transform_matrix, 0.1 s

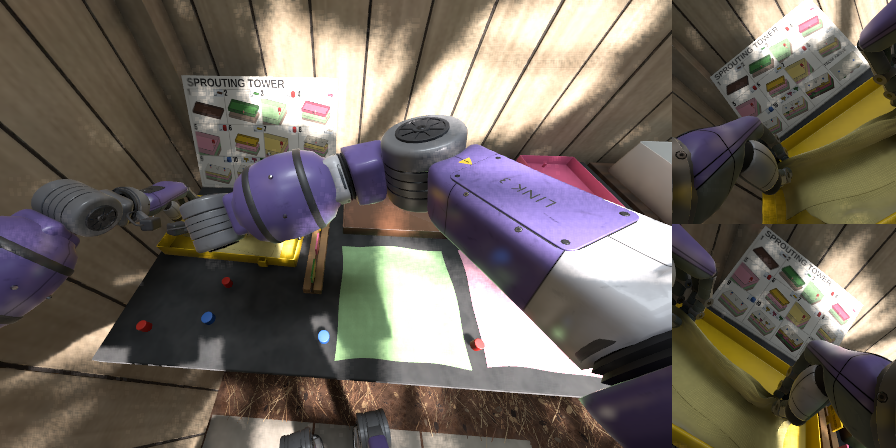R 533 82 64, 16 -5 -99, 94 -31 17, 2, tips 15 30 124, 21 45 124, 5 48 125, -12 47 122. L 596 253 65, 17 -4 -98, -93 32 -18, 2, tips 15 -43 121, 21 -58 124, 4 -61 124, -13 -57 122. Base. Camera 169 -16 482, 61 -13 -78, -21 -98 0
right matrix: 0.311 0.936 0.163 0.533 0.950 -0.307 -0.049 0.082 0.004 0.170 -0.985 0.064; gripper: 0.002; thumb: 0.015 0.030 0.124; index: 0.021 0.045 0.124; middle: 0.005 0.048 0.125; ring: -0.012 0.047 0.122
left matrix: -0.317 -0.932 0.175 0.596 -0.948 0.315 -0.040 0.253 -0.018 -0.178 -0.984 0.065; gripper: 0.002; thumb: 0.015 -0.043 0.121; index: 0.021 -0.058 0.124; middle: 0.004 -0.061 0.124; ring: -0.013 -0.057 0.122
base: 0.000 0.000 0.000

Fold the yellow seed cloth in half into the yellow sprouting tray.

right matrix: 0.320 0.933 0.164 0.538 0.947 -0.317 -0.041 0.080 0.013 0.168 -0.986 0.058; gripper: 0.000; thumb: 0.016 0.039 0.122; index: 0.020 0.040 0.122; middle: 0.005 0.045 0.124
left matrix: -0.325 -0.929 0.174 0.602 -0.945 0.323 -0.041 0.251 -0.018 -0.178 -0.984 0.059; gripper: 0.000; thumb: 0.016 -0.044 0.121; index: 0.021 -0.057 0.124
